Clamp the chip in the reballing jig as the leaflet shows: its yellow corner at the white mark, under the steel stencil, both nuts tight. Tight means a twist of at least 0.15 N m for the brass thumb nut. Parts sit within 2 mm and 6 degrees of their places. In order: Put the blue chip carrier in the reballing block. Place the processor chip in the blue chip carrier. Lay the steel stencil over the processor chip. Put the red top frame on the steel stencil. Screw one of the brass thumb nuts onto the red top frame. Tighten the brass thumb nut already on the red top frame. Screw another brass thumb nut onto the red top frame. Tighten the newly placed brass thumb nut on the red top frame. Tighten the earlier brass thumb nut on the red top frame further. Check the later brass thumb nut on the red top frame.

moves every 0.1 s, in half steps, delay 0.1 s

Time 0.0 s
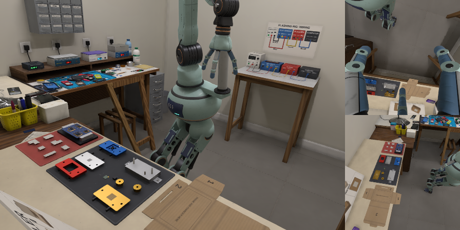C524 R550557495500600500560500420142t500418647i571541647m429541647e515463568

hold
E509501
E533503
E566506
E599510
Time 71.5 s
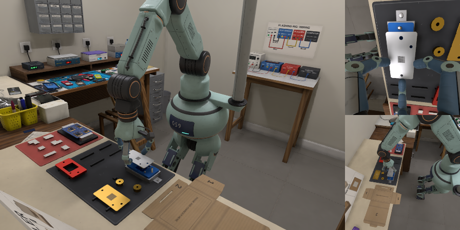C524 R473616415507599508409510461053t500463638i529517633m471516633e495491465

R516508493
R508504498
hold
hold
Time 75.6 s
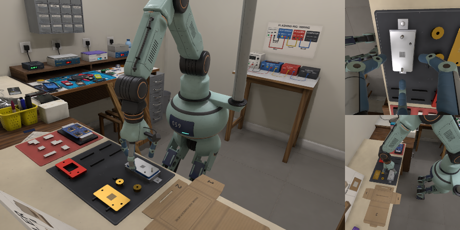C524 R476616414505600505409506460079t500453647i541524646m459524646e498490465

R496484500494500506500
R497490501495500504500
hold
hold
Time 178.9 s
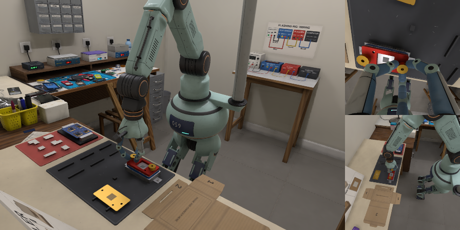C524 R472617417500600500448500585020t500482646i516508646m484509646e497488468

R500498500500602500500
R500498500500590500500
R500498500500564500500
R500498500500534500500
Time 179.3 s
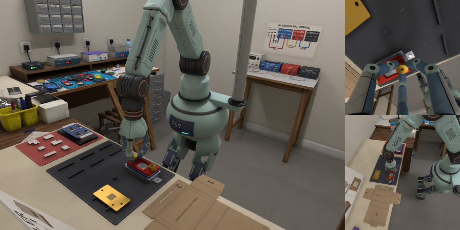C524 R472617417500600500515500599020t500482646i515508646m484509646e497488468

hold
R500498500500502500500
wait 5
R500496500
hold
hold
Rt500506498i494496497m506495497
Rt500502499i498499499m502498499
Rt500499500i501501500m499501500
Rt500497500i503502500m497501500
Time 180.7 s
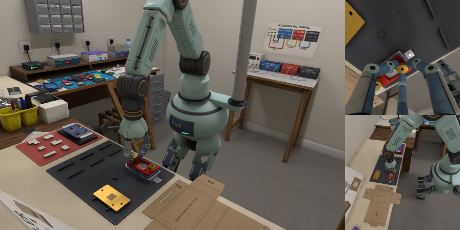C524 R472617417500600500524500597021t500482646i516508646m484509646e497488468

Rt500495500i504502500m496502500
Rt500494500i505503500m495503500
Rt500495500
hold
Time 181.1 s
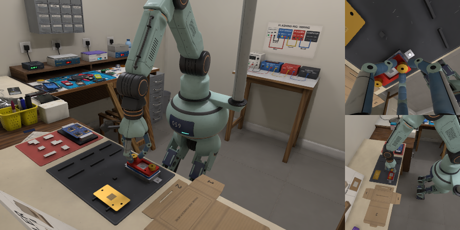C524 R472617417500600500525500597030t500476646i520511646m480511646e497488468

R500500500500498500500i502501500
R500500500500486500500
R500500500500466500500
R500500500500436500500
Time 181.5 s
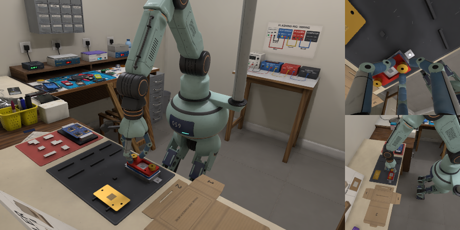C524 R472617417500600500520500598036t500474646i523513646m478513646e497488468

R500500500500410500500
R500500500500400500500
R499500502500396500500
R499500502500396500500
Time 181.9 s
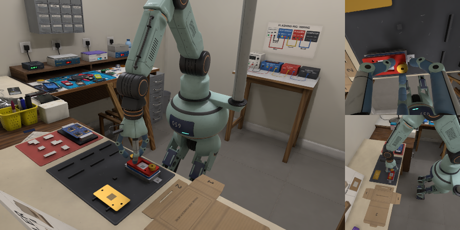C524 R472617417500600500461500592036t500474646i523513646m478513646e497488468

R500500500500396500500
R500500500500398500500
R500500500500398500500
R500500500500396500500
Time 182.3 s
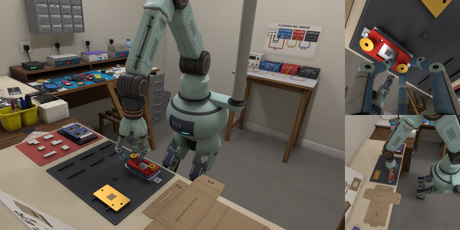C524 R472617418500600500407500538036t500474646i523513646m478513646e497488468

R500500500500394500500
R500500500500398500500
R500500500500398500500
R500500500500398500500
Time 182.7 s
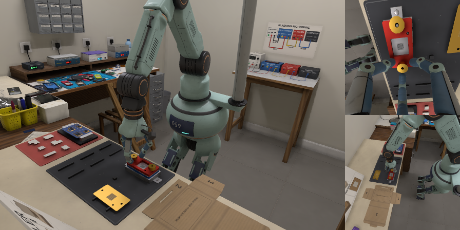C524 R472617418500600500412500453036t500474646i523513646m478513646e497487468

R500500500500396500500
R500500500500394500500
R500500500500396500500
R500500500502398501500
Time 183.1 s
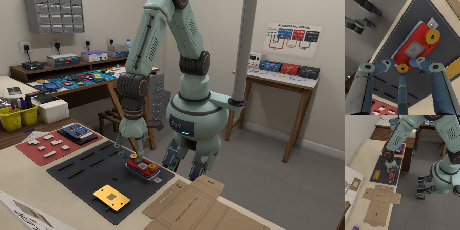C524 R472617418500600500462500407036t500474646i523513646m478513646e497487468

R500500500502396501500
R500500500500394500500
R500500500500398500500
R500500500500398500500
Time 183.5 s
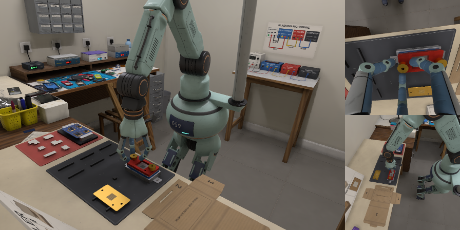C524 R472617418500600500539500408036t500474646i523513646m478513646e497487468

R500500500500396500500
R500500500500396500500
R501500498500398500500
R501500498500396500500
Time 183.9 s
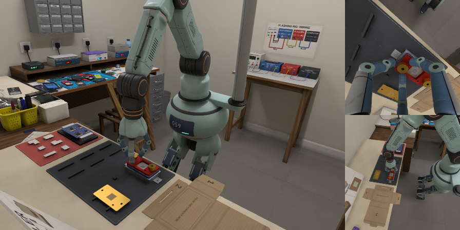C524 R472617418500600500592500461036t500474646i523513646m478513646e497488468

R500500500500396500500
R499500502500396500500
R500500500500400500500
R500500500500424500500
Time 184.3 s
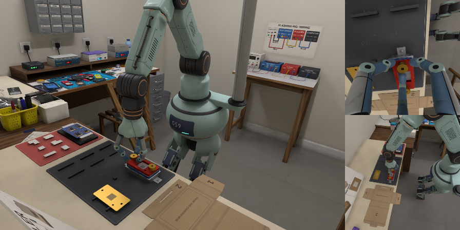C524 R472617418500600500593500538036t500474646i523513646m478513646e497488468

R500500500499454502500
R500500500499478502500
R500500500500492500500
hold
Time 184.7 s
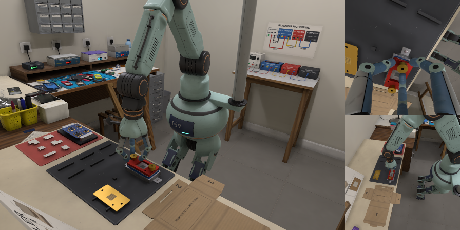C524 R472617417500600500570500571036t500474646i523513646m478513646e497488468

hold
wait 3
R500502500
hold
hold
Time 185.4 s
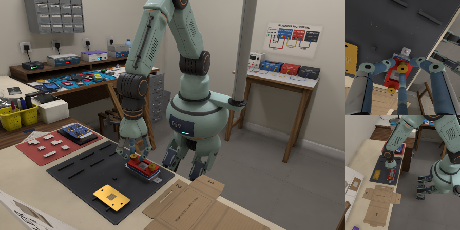C524 R472617417500600500570500572036t500474646i523513646m478513646e497488468

hold
Rt500511500i491495500m510495500
hold
Rt500510500i491495500m509495500
Rt500502499i497499499m503498498
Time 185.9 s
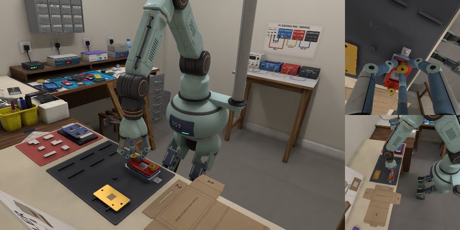C524 R472617417500600500570500572023t500481647i517510646m483510647e497488468

Rt500504497i494497496m507495495
hold
R500500500500508500500i495498497
R500500500500524500500m506496497
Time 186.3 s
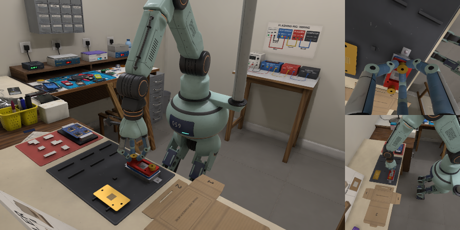C524 R472617417500600500570500571020t500482646i516509646m484509646e497488468

R500500500500550500500
R500500500500578500500
R500500500500596500500
R500500500500604500500
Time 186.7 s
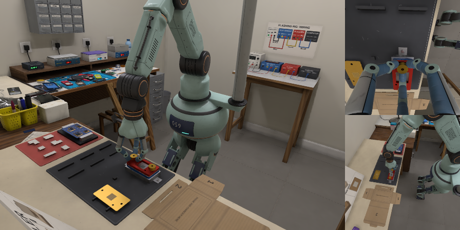C524 R472617417500600500594500533021t500482646i516509646m484510646e497488468

R500500500500602500500t500506497i493497497m507494496
R500500500500602500500i492496496m508494495
R500500500500604500500t500507497m509493495
R500500500500604500500
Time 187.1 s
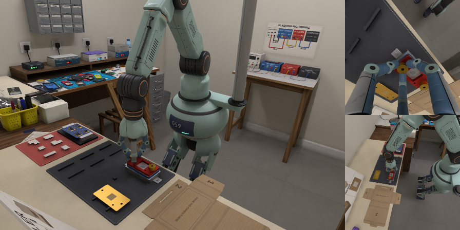C524 R473617417500600500590500457020t500482646i516508645m485509646e497488468

R500500500500604500500
R500500500500602500500
R500500500500602500500
R500500500500604500500
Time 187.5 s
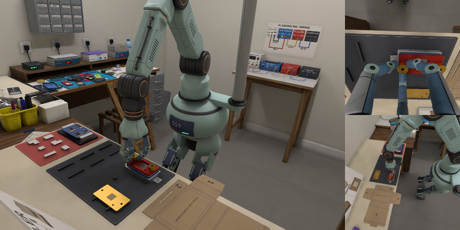C524 R473617417500600500534500406020t500482646i516508645m485509646e497488468

R500500500500604500500
R500498500498604499500
R500498500498604499500
R500498500500604500500
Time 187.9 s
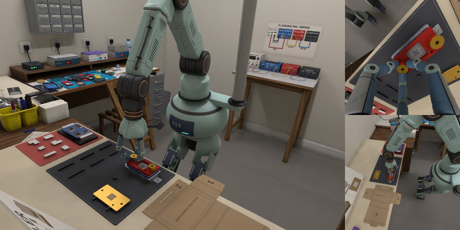C524 R473617417500600500457500410020t500482646i516508645m485509646e497488468

R500498500500604500500
R500500500500604500500
R500500500500602500500
R500498500500602500500
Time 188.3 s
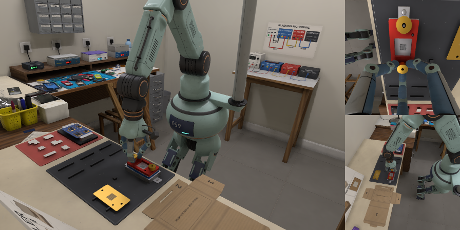C524 R473617417500600500406500466020t500482646i516508645m485509646e497488468

R499498502500604500500
R499498502500604500500m508493496
R499498502500604500500
R501498503500604500500
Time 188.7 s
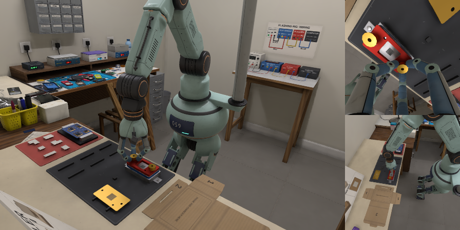C524 R472617417500600500409500542020t500482646i516508645m485509646e497488468

R502498501500604500500
R502498501500604500500
R500498500500604500500
R500498500500604500500
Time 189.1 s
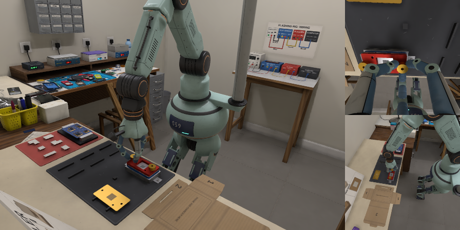C524 R473617418500600500466500594020t500482646i516508645m485509646e497488468

R500498500500588500500
R499498502502562501500
R499498502502534501500
R500498500500514500500t500506497i494499498m506494496
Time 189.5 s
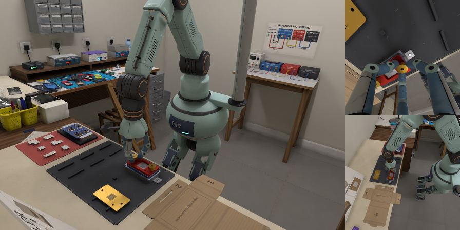C524 R472617418500600500522500598020t500482646i516508645m484508646e497488468

Ri495499498m505495497
Rt500505497
Rt500505498
Ri496499498
hold
R500496500
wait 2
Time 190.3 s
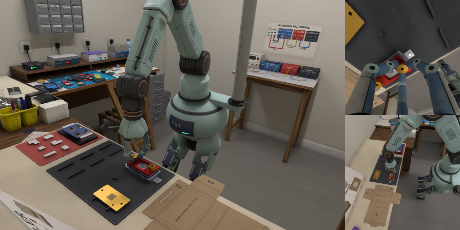C524 R472617417500600500525500597021t500482646i516509645m484508646e497488468

Rt500504498i497498499m504497498
Rt500501499i499499499m501499499
Rt500499500i501501500m499500500
Rt500497500i503502500m497501500
Rt500495500i504503500m496502500
Rt500494500i505503500m495504500
Ri504502501
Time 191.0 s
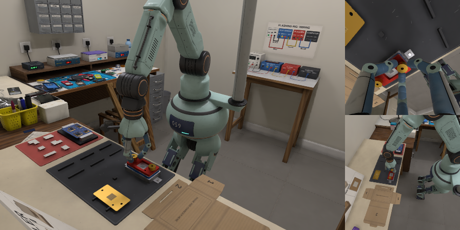C524 R472617417500600500525500597027t500478646i519511645m481510646e497488468

hold
R502500501500496500500
R500500500500484500500i501501500
R500500500500466500500
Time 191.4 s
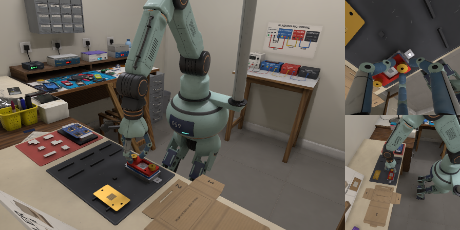C524 R473617418500600500524500597036t500474646i522513646m477513646e497488468

R500500500500436500500
R500500500500410500500
R500500500500398500500
R500500500500398500500
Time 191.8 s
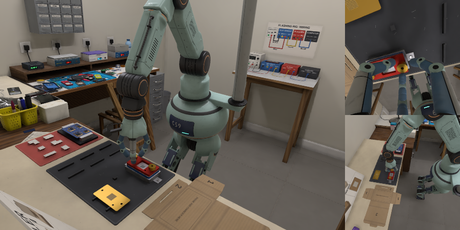C524 R473617418500600500479500598037t500474646i523513646m477513646e497488468

R500500500500398500500
R500500500500396500500
R500500500500396500500
R498500499500398500500
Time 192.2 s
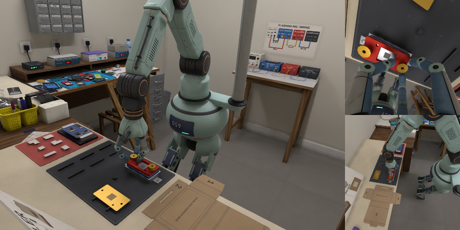C524 R473617418500600500416500555037t500474646i523513646m477513646e497488468

R500500500500396500500
R500500500500396500500
R500498500500396500500
R499498502501396498500
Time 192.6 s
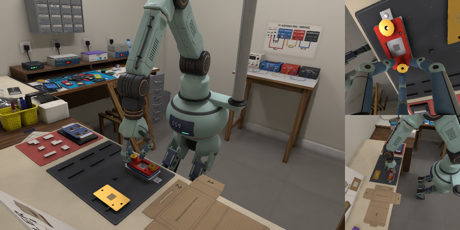C524 R473617417500600500402500480037t500474646i523513646m477513646e497488468

R499500502501396498500
R500502500500396500500
R500500500500396500500
R500500500500396500500
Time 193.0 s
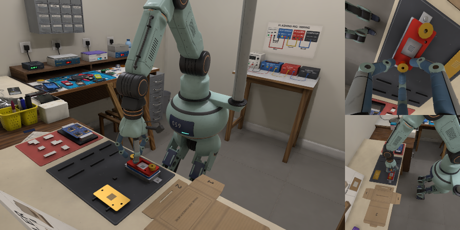C524 R472617418500600500445500417037t500474646i523513646m477513646e497488468

R500500500500396500500
R500500500500396500500
R500500500500396500500
R500500500500398500500
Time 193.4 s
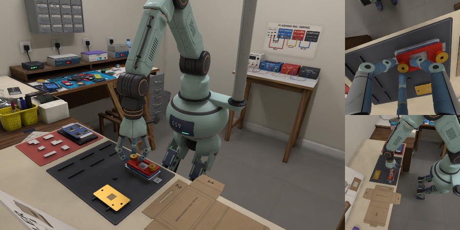C524 R472617418500600500520500402037t500474646i523513646m477513646e497487468

R501500498500396500500
R501500498500396500500
R500500500500398500500
R500500500500396500500
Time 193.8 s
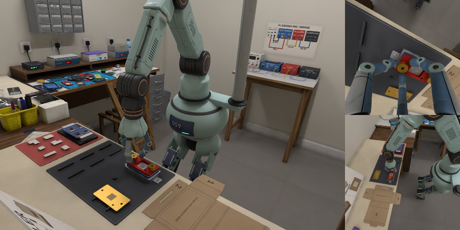C524 R473617417500600500583500444037t500474646i523513646m477513646e497488468

R500500500500396500500
R498500499500396500500
R498500499500398500500
R500500500499400502500
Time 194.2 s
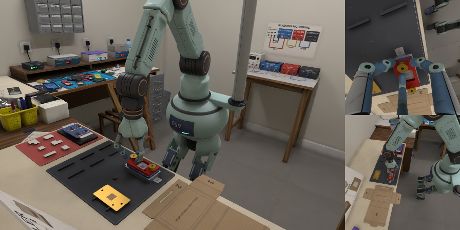C524 R472617417500600500596500528037t500474646i523513646m477513646e497488468

R502500501499424502500
R500500500500452500500
R500500500500476500500
hold
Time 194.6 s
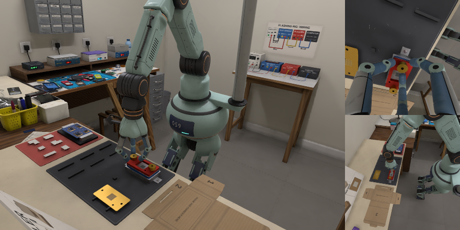C524 R472617417500600500572500569037t500474646i523513646m477513646e497488468

hold
hold
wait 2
R500502500
hold
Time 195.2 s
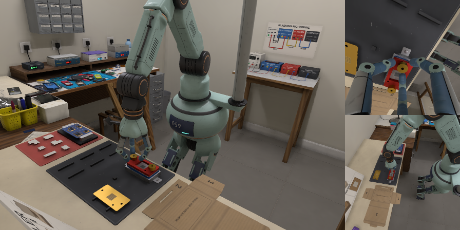C524 R472617417500600500570500571037t500474646i523513646m477513646e497488468

hold
hold
Rt500511500i491494500m510494500
hold
Rt500508500i493496500m507496500
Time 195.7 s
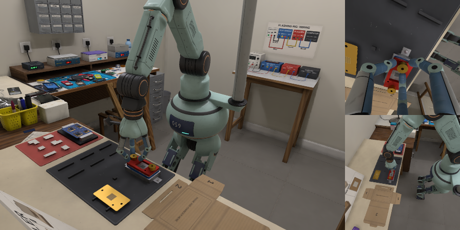C524 R472617417500600500570500571027t500480646i519511647m481511647e497488468

Rt500502499i496498498m504498498
Rt500505497i493496496m508495495
Rt500504497i494497496
R500500500500508500500m507496496
R500500500500522500500
R500500500500548500500i495498498m506496497
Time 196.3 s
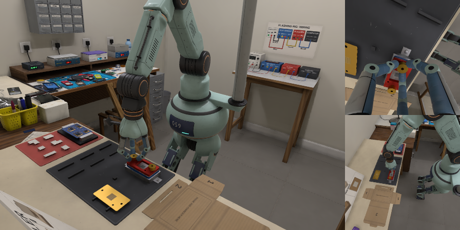C524 R472617417500600500572500570020t500482646i516509646m484509646e497488468

R500500500500578500500
R500500500500598500500
R500500500500604500500t500505498i493497497m507494496
R500500500500604500500t500506497i492496496m508494495
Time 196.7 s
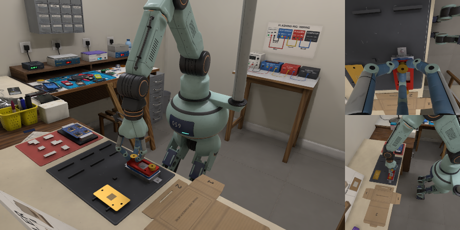C524 R472617417500600500599500514021t500482646i516508646m484509646e497488468

R500500500500604500500t500507497i491496496m509493495
R500500500500606500500
R500500500500604500500
R500500500500604500500
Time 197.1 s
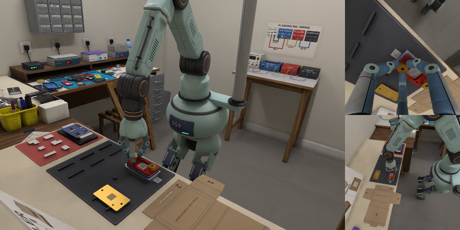C524 R473617417500600500586500448020t500482645i516508646m485509646e497488468

R500500500500604500500
R500500500498602499500
R500500500498602499500
R500500500500604500500
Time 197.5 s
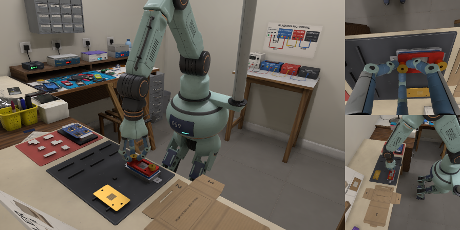C524 R473617417500600500524500403020t500482645i516508645m484509646e497488468

R500500500500604500500
R500498500500604500500
R500498500500604500500
R500500500500604500500
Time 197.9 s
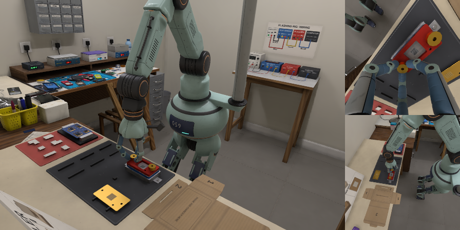C524 R473617417500600500449500414020t500482645i516508646m484509646e497488468

R500500500500604500500
R500498500500604500500
R499498502500604500500
R499498502500604500500
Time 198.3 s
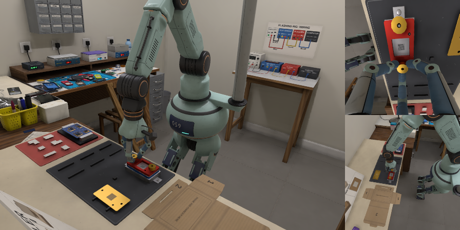C524 R473617417500600500403500475020t500482645i516508646m484509646e497488467

R500498500500604500500m508493496
R500498500499604502500
R500498500499602502500
R500498500500602500500
